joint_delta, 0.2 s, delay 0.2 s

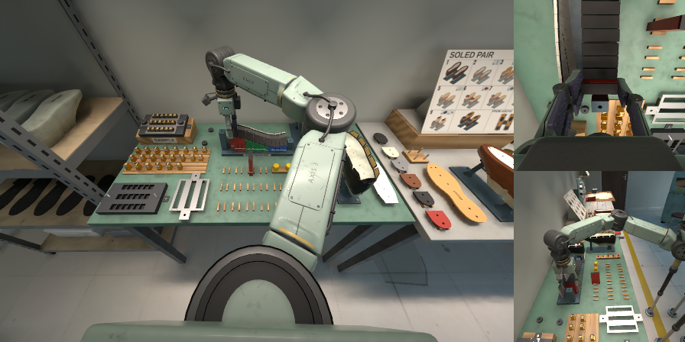R joints 29 104 -88 79 -76 94 -41, 801 118 116, 0 0 -100, -100 -3 0, 50. Torso joints 618. Base. Head 1 50. Camera 233 2 542, 64 1 -77, 2 -100 0

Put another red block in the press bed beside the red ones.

R503493494508494491503495 B500500500
